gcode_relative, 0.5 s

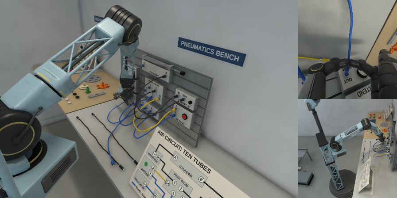R 890 29 74, 42 23 -88, 40 83 40, 0, tips 0 -8 158, 30 103 174, 0 12 160, -30 95 176. Base. Camera -202 -471 769, 84 25 -49, 31 -95 5

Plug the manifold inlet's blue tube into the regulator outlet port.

G91 G1 X9.5 Y-2.2 Z-0.9 A0.0 B0.0 C0.0 S0.2
